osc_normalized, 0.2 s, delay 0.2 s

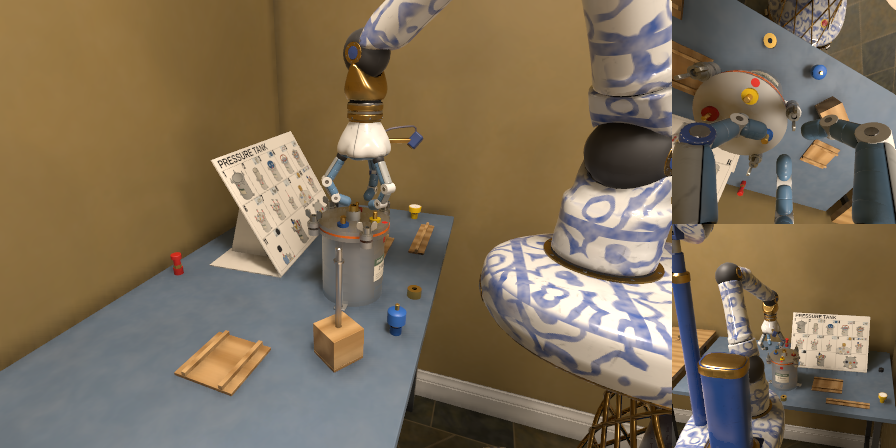R 447 11 220, 0 1 -100, 10 100 1, 41, tips 0 -29 132, 25 14 132, -25 14 132. Base. Camera 276 649 453, 30 -87 -38, -94 -33 0

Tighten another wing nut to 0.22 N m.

[-0.014, 0.017, -0.143, 0.001, -0.002, 0.173, 0.42, 0.000, 0.000, 0.000, 0.000, 0.000, 0.000, 0.000, 0.000, 0.000, 0.000, 0.000, 0.000]
